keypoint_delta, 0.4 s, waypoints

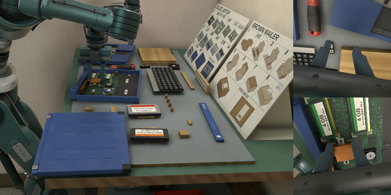R -173 470 1354, -1 100 1, 100 1 -2, 35. L -53 383 1605, 0 100 0, 4 0 100, 44. Base. Camera 506, 1 37 93, 100 -3 0

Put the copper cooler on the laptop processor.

R500499500489500500511500500 L500500500 B500500500
